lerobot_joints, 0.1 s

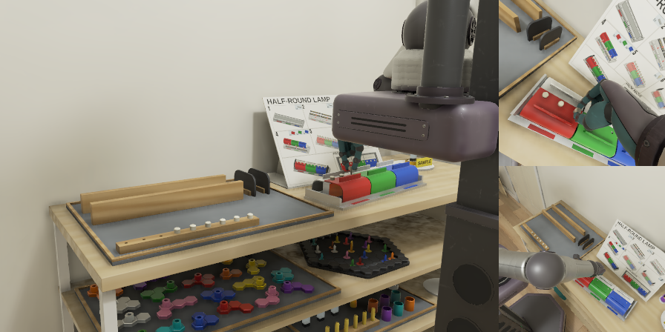R joints 68 61 36 106 -33 8 -24, 450 -210 91, -17 8 -98, 98 12 -16, 2, tips 16 34 124, 16 57 126, 7 44 65, -10 42 57, -22 41 52. Torso joints 771. Base. Camera -451 721 369, 82 -53 -22, -55 -84 1
{"j1.pos": 68.0, "j2.pos": 60.7, "j3.pos": 35.7, "j4.pos": 106.3, "j5.pos": -32.9, "j6.pos": 8.1, "j7.pos": -24.4, "grip.pos": 2, "thumb_x.pos": 16.2, "thumb_y.pos": 34.2, "thumb_z.pos": 124.4, "index_x.pos": 15.9, "index_y.pos": 57.5, "index_z.pos": 126.3, "middle_x.pos": 6.8, "middle_y.pos": 44.5, "middle_z.pos": 64.8, "ring_x.pos": -10.2, "ring_y.pos": 42.1, "ring_z.pos": 57.3, "little_x.pos": -21.6, "little_y.pos": 40.8, "little_z.pos": 52.3, "t1.pos": 770.7, "forward.pos": 0.0, "left.pos": 0.0, "turn_left.pos": 0.0}

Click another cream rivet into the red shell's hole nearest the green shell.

{"j1.pos": 68.2, "j2.pos": 60.2, "j3.pos": 35.9, "j4.pos": 106.6, "j5.pos": -32.8, "j6.pos": 8.3, "j7.pos": -24.3, "grip.pos": 0, "thumb_x.pos": 16.9, "thumb_y.pos": 41.9, "thumb_z.pos": 122.2, "index_x.pos": 17.6, "index_y.pos": 47.9, "index_z.pos": 123.5, "middle_x.pos": 6.7, "middle_y.pos": 44.5, "middle_z.pos": 64.7, "ring_x.pos": -10.4, "ring_y.pos": 42.0, "ring_z.pos": 57.5, "little_x.pos": -20.7, "little_y.pos": 40.0, "little_z.pos": 52.9, "t1.pos": 770.7, "forward.pos": 0.0, "left.pos": 0.0, "turn_left.pos": 0.0}
